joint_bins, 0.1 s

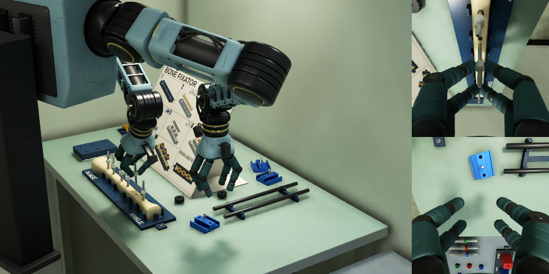R joints 42 83 -83 136 -125 68 -102, 273 -278 141, 0 0 -100, 95 -31 0, 43, tips 19 -29 131, 19 30 132, -19 29 131, -19 -29 131. L joints 73 -8 -121 96 -109 90 -85, 268 1 108, 13 41 -90, -95 31 0, 7, tips 18 11 130, 19 -12 131, -19 -7 128, -19 5 128. Torso joints 907. Base. Camera -747 -1120 795, 71 60 -37, 65 -76 0

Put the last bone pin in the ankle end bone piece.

128 128 128 128 128 128 128 97 128 128 128 128 128 128 128 128 128 128 128 128 127 127 127 127 128 128 128 0 128 128 128 128 128 128 128 128 128 128 128 128 128 128 128 128
